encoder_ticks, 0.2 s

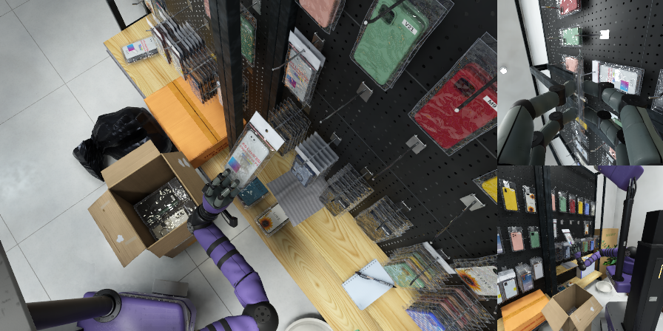R joints -23 104 71 109 -74 -101 97, 263 521 848, 40 42 82, 56 59 -58, 4, tips 18 -10 146, 18 10 146, -18 9 146, -18 -11 146. Torso joints 283. Camera 330 261 1801, -3 29 -95, 99 12 0
1784,3233,2851,3289,1203,900,3153,4,18,-10,146,18,10,146,-18,9,146,-18,-11,146,283

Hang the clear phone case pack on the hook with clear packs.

1728,3199,2902,3227,1221,922,3154,0,18,18,129,18,-28,120,-18,-28,120,-18,28,120,283
